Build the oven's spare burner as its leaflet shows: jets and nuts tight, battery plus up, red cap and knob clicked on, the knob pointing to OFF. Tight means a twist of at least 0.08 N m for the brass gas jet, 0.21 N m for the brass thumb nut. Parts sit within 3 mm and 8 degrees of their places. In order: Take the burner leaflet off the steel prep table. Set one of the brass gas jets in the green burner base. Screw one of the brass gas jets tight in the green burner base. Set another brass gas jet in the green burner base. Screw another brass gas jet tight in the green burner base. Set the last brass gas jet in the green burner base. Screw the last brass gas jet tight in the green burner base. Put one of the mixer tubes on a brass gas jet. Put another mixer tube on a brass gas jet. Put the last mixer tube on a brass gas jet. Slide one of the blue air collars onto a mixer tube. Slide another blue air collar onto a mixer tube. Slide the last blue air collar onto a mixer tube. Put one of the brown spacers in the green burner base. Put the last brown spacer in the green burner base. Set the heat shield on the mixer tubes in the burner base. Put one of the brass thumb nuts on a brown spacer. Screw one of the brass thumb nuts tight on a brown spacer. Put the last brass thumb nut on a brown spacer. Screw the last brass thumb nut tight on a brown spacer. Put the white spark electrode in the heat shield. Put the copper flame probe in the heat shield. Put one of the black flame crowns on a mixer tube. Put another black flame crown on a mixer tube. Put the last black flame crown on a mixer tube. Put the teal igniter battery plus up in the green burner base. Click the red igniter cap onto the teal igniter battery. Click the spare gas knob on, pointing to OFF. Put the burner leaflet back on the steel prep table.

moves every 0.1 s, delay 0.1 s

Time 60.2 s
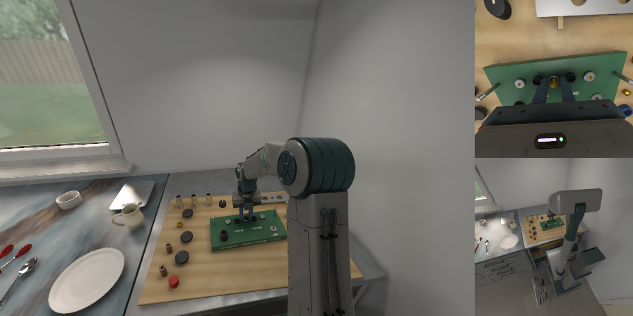C529 R509645382500600500599500515025e531539311

hold
hold
R500500500500509500500
R500499499500532500500
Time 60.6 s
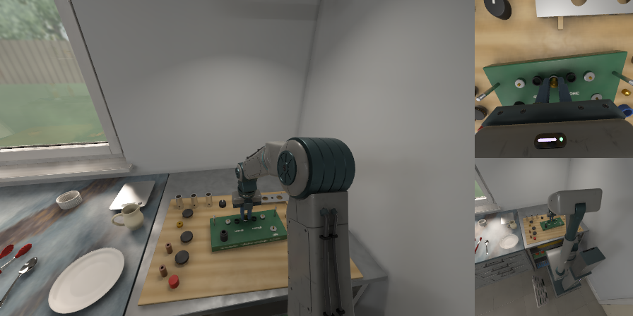C529 R509645382500600500599500515016e530539311

R500499499500552500500
R500499499500562500500
R500499499500563500500
R501499499500563501500
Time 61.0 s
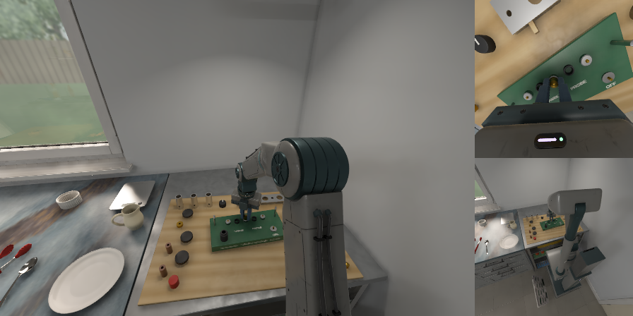C529 R509645382500600501585500447016e526538310

R501499499500563501500
R501499499500563501500
R501499499500563500500
R501499499499563500500
